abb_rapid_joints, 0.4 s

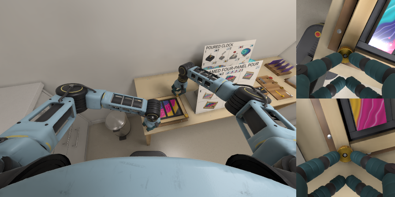R joints 63 30 -78 61 71 -78 -55, 563 -219 44, -1 0 -100, 6 100 -1, 12, tips 18 -15 130, 19 14 130, -19 7 128, -19 -8 128. L joints 67 14 -103 105 -117 79 41, 312 -22 46, 0 0 -100, 57 -82 0, 7, tips 19 11 130, 19 -12 130, -19 -7 129, -19 7 129. Torso joints 761. Base. Head 0 57. Camera 123 0 648, 54 0 -84, 0 -100 0
T_ROB_R: MoveAbsJ [63.4,29.6,-78.3,61.0,70.6,-77.9,-55.4], vmax, fine, tool0;
T_ROB_R: g_MoveTo 12.3;
T_ROB_R: Set_thumb [18.5,-14.6,130.1];
T_ROB_R: Set_index [18.6,13.8,130.3];
T_ROB_R: Set_middle [-18.6,7.5,128.3];
T_ROB_R: Set_ring [-18.6,-7.7,128.2];
T_ROB_L: MoveAbsJ [67.3,14.1,-103.3,105.4,-116.8,78.7,41.1], vmax, fine, tool0;
T_ROB_L: g_MoveTo 7.2;
T_ROB_L: Set_thumb [18.6,11.4,129.8];
T_ROB_L: Set_index [18.6,-12.0,129.6];
T_ROB_L: Set_middle [-18.6,-7.0,128.6];
T_ROB_L: Set_ring [-18.6,7.1,128.6];
Set_torso [761.4];
Set_base [0.0,0.0,0.0];
Set_head [0.1,57.3];

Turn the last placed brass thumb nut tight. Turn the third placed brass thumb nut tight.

T_ROB_R: MoveAbsJ [60.9,32.7,-75.4,64.5,68.6,-78.6,-0.5], vmax, fine, tool0;
T_ROB_R: g_MoveTo 0.0;
T_ROB_R: Set_thumb [18.7,-10.9,129.0];
T_ROB_R: Set_index [18.6,7.6,128.4];
T_ROB_R: Set_middle [-18.6,7.1,128.0];
T_ROB_R: Set_ring [-18.6,-7.4,128.0];
T_ROB_L: MoveAbsJ [75.3,15.7,-111.4,108.4,-112.6,71.0,-17.9], vmax, fine, tool0;
T_ROB_L: g_MoveTo 0.0;
T_ROB_L: Set_thumb [18.7,4.4,127.5];
T_ROB_L: Set_index [18.6,-0.9,125.5];
T_ROB_L: Set_middle [-18.6,1.4,125.5];
T_ROB_L: Set_ring [-18.6,-1.4,125.5];
Set_base [0.1,0.1,0.0];
Set_head [0.2,57.3];
